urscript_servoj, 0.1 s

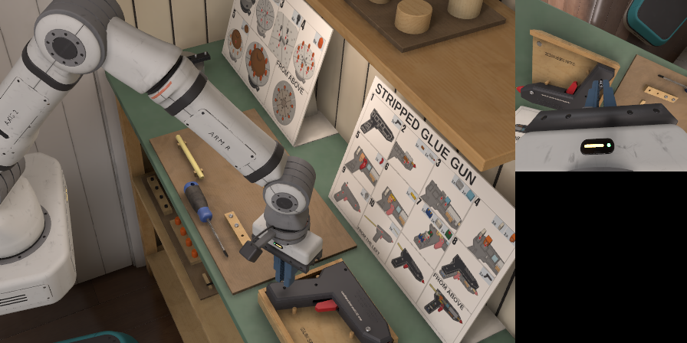R joints 29 32 101 0 46 -66, 530 -264 96, 0 0 -100, -59 80 0, 7. Torso joints 520. Base. Camera 290 -936 1035, 20 69 -69, 96 -27 0
servoj([0.5110, 0.5636, 1.7709, -0.0048, 0.8068, -1.1434])
rq_move(238)
set_torso([0.520])
set_base([0.000, 0.000, 0.0000])

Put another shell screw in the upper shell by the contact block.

servoj([0.5092, 0.5767, 1.7776, -0.0048, 0.7872, -1.1416])
rq_move(254)
set_base([0.000, 0.000, -0.0001])
